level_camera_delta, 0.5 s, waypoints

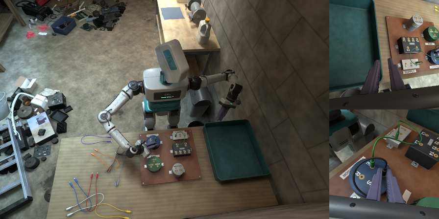R 1 1340 479, 61 65 46, 60 0 -80, 11. L 473 1139 615, -30 82 -49, -91 -40 -12, 20. Base. Camera 1411, 5 86 52, 100 -6 0

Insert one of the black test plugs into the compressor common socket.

R500502499501500499489 L500500499500500500500 B500500500
